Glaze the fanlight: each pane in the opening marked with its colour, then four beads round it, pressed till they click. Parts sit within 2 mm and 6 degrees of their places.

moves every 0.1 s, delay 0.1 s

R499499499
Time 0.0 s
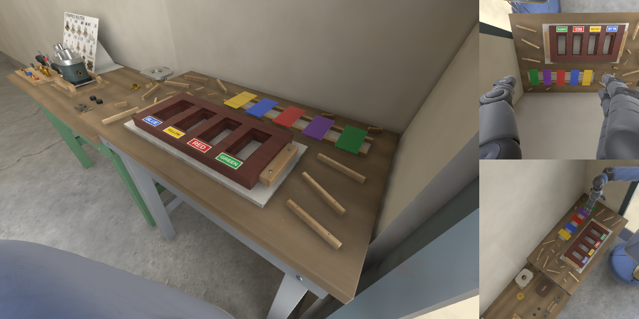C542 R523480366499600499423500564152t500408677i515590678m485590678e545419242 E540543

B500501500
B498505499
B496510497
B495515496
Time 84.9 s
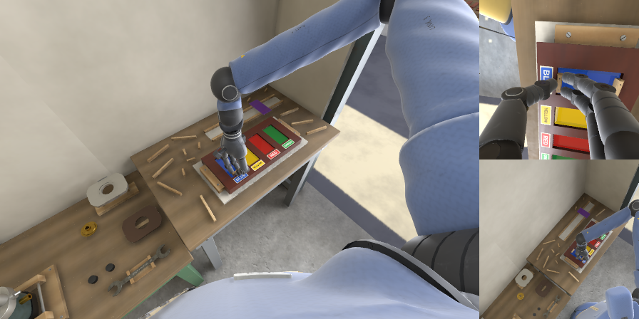C552 R498668366506599489436512576006t500486676i515514678m485513678e588531387 E487553

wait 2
Rt500506498i500495498m500495498
Rt500502499i500498499m500498499
Rt500499500i500501500m500501500
Rt500498500i500502500m500502500
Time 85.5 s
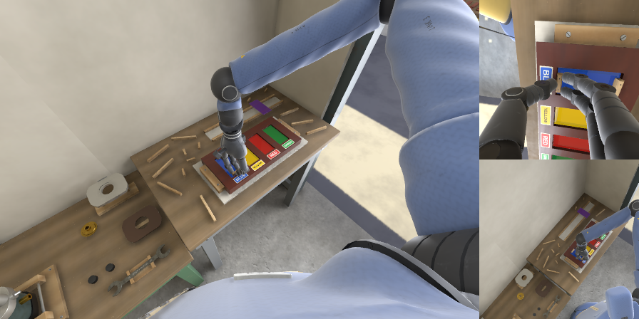C552 R498668366506599489436512576006t500485676i515514677m485513678e588531387 E487553

Ri500502500m500502500
Ri500502500
R500499499501500500500i500501500
R500497498503500502500
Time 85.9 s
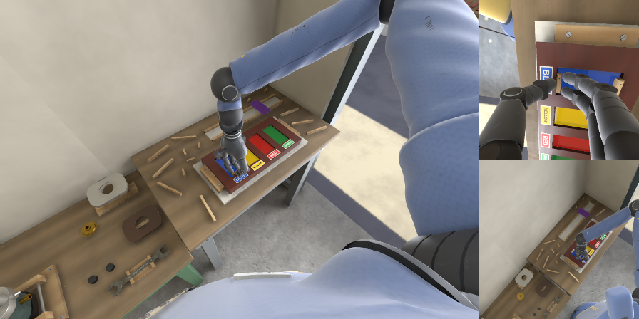C552 R498668366506599489436512576010t500483676i515516678m485515678e588531387 E487553

R499494497506500503500
R500494498507501503500t500499500m500501500
R500496498506501503500i500501500e510497498
R499497498504500502500t500498500
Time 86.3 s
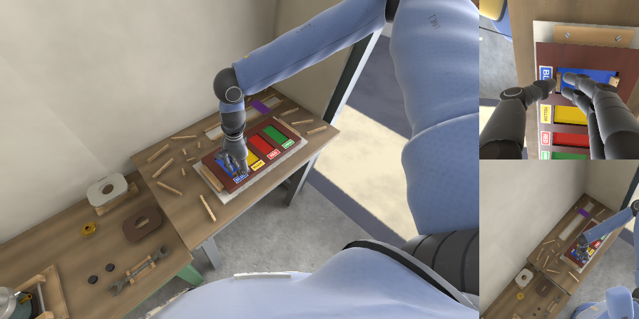C552 R498666365502600496436504577011t500483676i515516678m485516678e590530386 E487553

Rm500501500
hold
hold
hold
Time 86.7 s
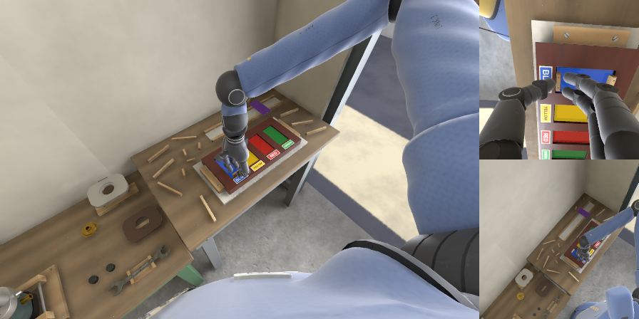C552 R498667365500600500436500577013t500481676i515517678m485517678e591530386 E487553

hold
R499499499t500504500i500496500m500496500
hold
Rt500504500m500496500
Rt500504500i500496500m500496500
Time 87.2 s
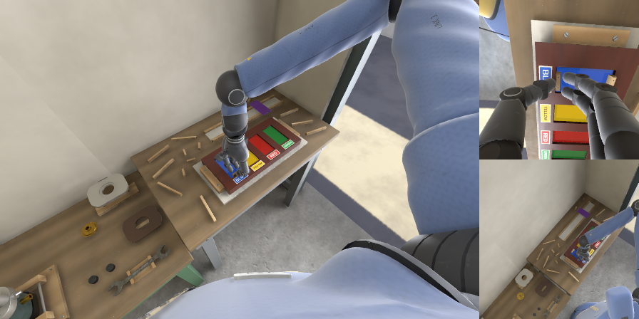C552 R498667365500600500436500577009t500484676i515515678m485515678e591530386 E487553

Rt500504500i500496500m500496500
Rt500504500i500496500m500496500
Rt500504500i500496500m500495500
Rt500499500i500501500m500501500
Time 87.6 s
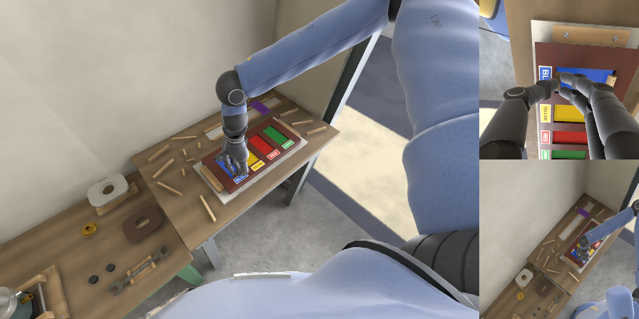C552 R498667365500600500436500577000t500488676i515511678m485510678e591530386 E487553

Rt500504498i500498499m500498499
R499501499
R499504499t500505498i500496499m500496499
R500507499
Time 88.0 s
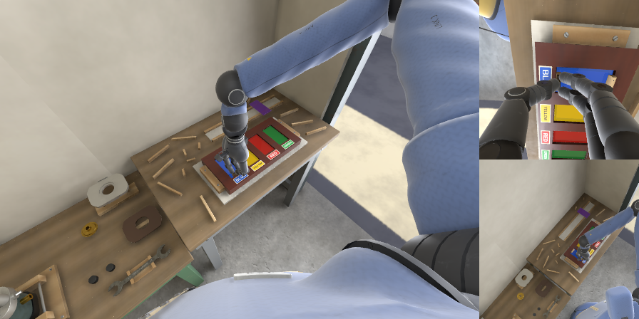C552 R498667365500600500436500577000t500490675i515509677m485509677e591530386 E487553

R500508499
R500508499
hold
hold
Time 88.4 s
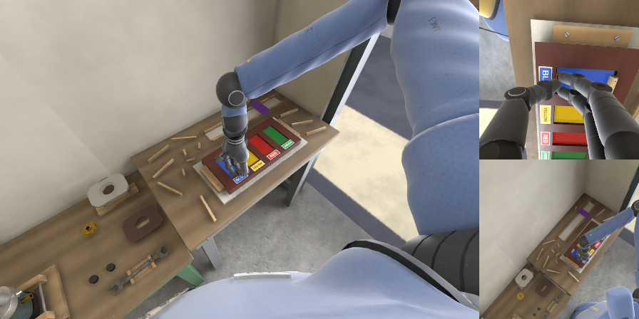C552 R498668366500600500436500577000t500491675i515508677m485508677e591531387 E487553

R499501499t500501500i500499500m500499500
R496494496500499500500t500496501i500505500m500505500
R489487486500494500500t500490502i500510501m500510501
R481481476500486499500t500488502i500512501m500512501e477486503
R475485468499471498500t500491501e462485505
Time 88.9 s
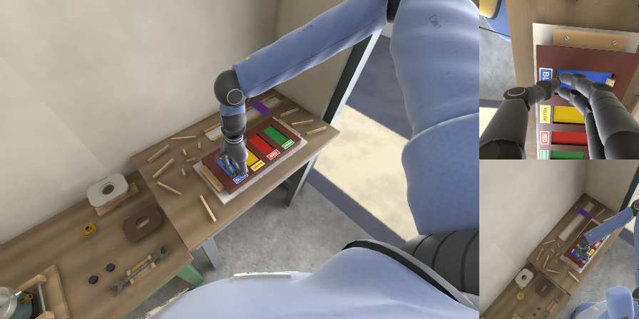C552 R496665363500600500433500574002t500487676i515512677m485511677e589530386 E487553

R471492465498457497500e448489505
R470497465498451496500e442491505
R471499465499450495500e437493503
R472499465500450495500e435494500
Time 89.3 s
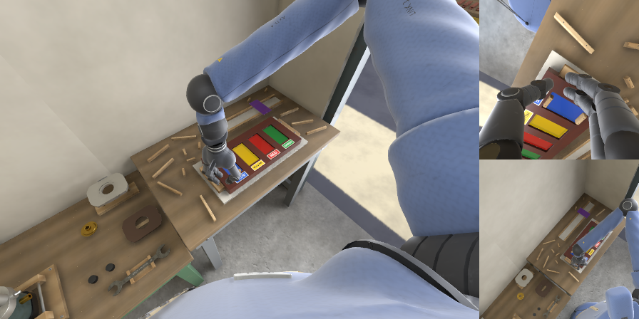C552 R485661349505600499404505526019t500478677i515520678m485520678e567523388 E487553

R472501465500451496500e435495496
R474505468500460497500e441499494
R479509472501472498500
R488511483501485499500
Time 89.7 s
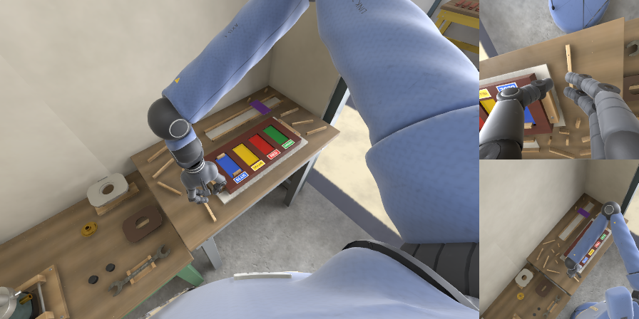C552 R473663334510599505412511453020t500478677i515520678m485520678e533522386 E487553

R496510493
R499506498500499500500
hold
R499499499
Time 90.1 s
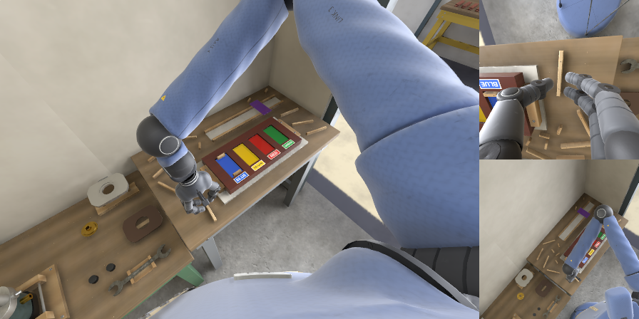C552 R471667331510599507417512446020t500478677i515520678m485520678e529524386 E487553

hold
R499500499
R501505500
R502511501
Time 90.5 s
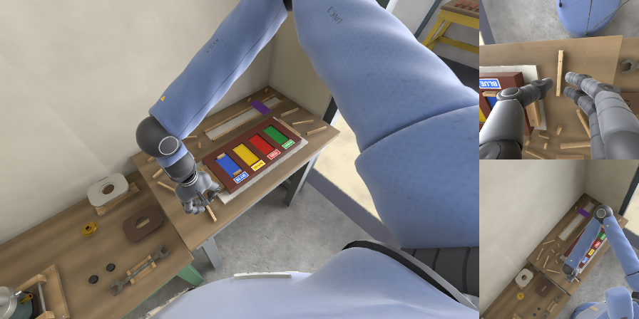C552 R471667331510599507417512446020t500478677i515520678m485520678e529524386 E487553

R502517501
R501521500500501500500
R500519500
R500515499500500500500
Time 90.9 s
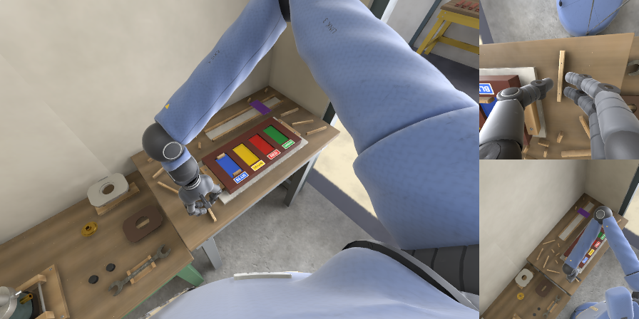C552 R471674331510599507417512446020t500478677i515520678m485520678e529531387 E487553

R499510499e501509501
R499506499e501502501
Re503502501
hold
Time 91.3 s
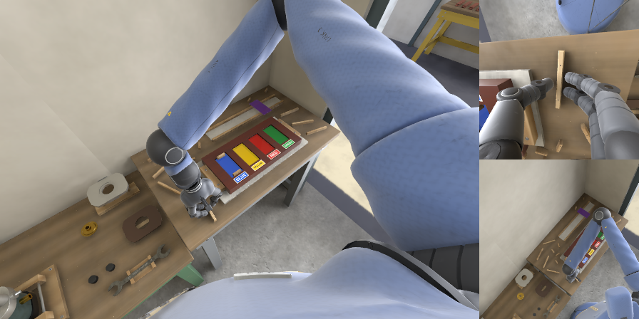C552 R471679332510599507417512446019t500478677i515520678m485519678e529535387 E487553

Rm500502501
Ri500502501
Rt500505500i500497501m500497501
Ri500496501m500496501
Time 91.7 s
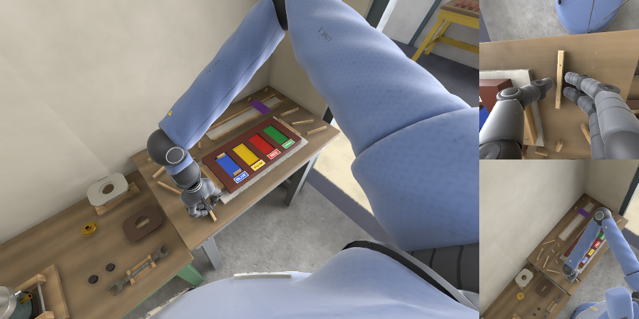C552 R471679332510599506417512446019t500478677i515520678m485519678e529534388 E487553

Rt500505500m500496500
Rt500505500i500495500m500495500
Rt500505500i500495500m500495500
Rt500503500i500495500m500495500
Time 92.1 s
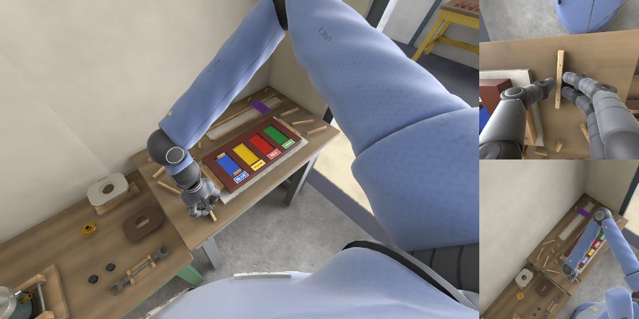C552 R471679332510599506417512446009t500484677i515515678m485515678e529534388 E487553

Rt500503498i500499499m500499499
Rt500506497i500497498m500496498
Rt500510495i500494497m500494497
Rt500510496
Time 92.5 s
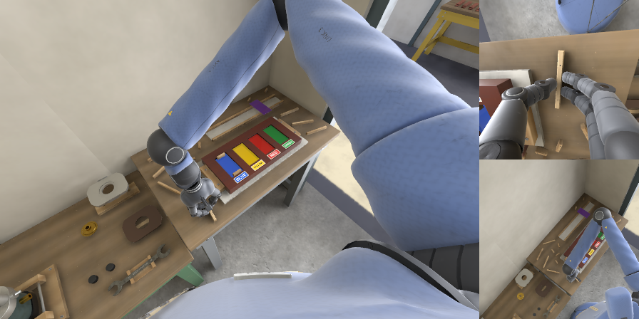C552 R471679332510599506417512446007t500485677i515514678m485514678e529534388 E487553

R500499499
R500493498i500493498
R499485498m500493498
R498472499
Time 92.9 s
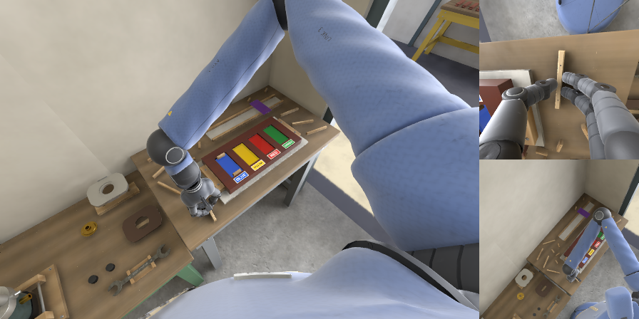C552 R472678332510599507417512446005t500486676i515514678m485514678e529534387 E487553

R499464501e509470497
R505466510500499500500e522469499
R511472523500498500500e535474501
R520482539500497500500e550482503
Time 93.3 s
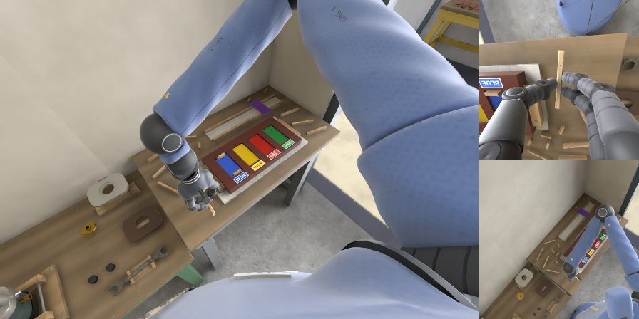C552 R473664335509599507417512445005t500486676i515514678m485514678e538520387 E487553

R526490551499496500500e558488502
R528495556499496500500
R528497555500496500500
R527499552501496499500e547497498
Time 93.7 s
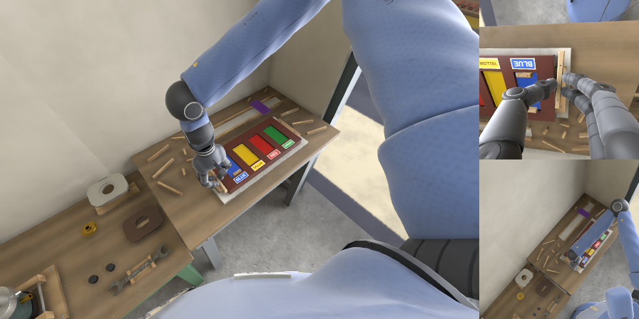C552 R482660354509599506420511441005t500486676i515514678m485514678e557516387 E487553

R524499547501496499500e539497497
R519501537501497500500e530500497
R513504527
R507508515
